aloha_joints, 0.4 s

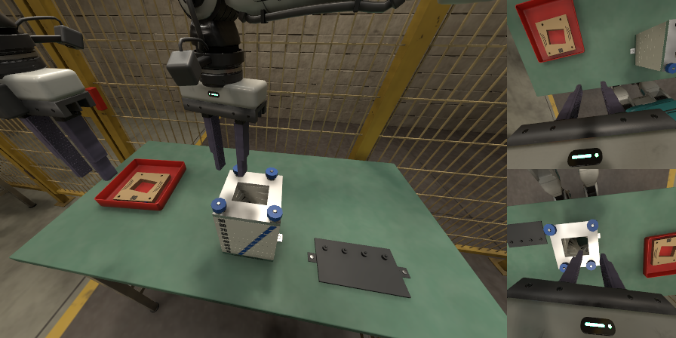R joints 130 -2 -110 74 -45 85 88, 427 54 244, 0 0 -100, 38 93 0, 42. L joints 129 61 -101 106 -65 107 -141, 388 307 262, 0 0 -100, -14 -99 0, 46. Torso joints 345. Base. Head 1 41. Camera 154 2 473, 76 1 -65, 2 -100 0
[2.258, 1.062, -1.763, 1.849, -1.129, 1.873, -2.464, 0.36, 2.276, -0.029, -1.926, 1.283, -0.791, 1.483, 1.532, 0.33, 0.345, 0.000, 0.000, 0.000, 0.019, 0.713]

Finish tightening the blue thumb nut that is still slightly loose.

[2.258, 1.062, -1.763, 1.849, -1.129, 1.873, -2.463, 0.36, 2.208, 0.005, -1.744, 1.415, -0.918, 1.527, 0.868, 0.33, 0.345, 0.000, 0.000, 0.000, 0.019, 0.713]
